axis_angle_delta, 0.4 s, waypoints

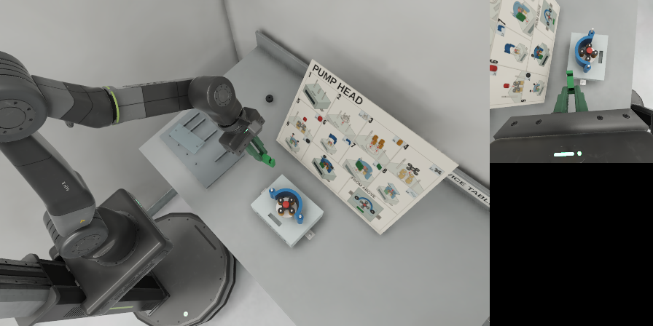R 524 -186 188, 9 -42 -90, -98 -19 0, 11. Camera 347 -483 941, 16 37 -91, 72 -68 -15

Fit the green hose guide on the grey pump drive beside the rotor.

position: -5.7 -7.2 0.0; rotation: -0.09 0.09 -0.99 5.6; gripper: 0.0
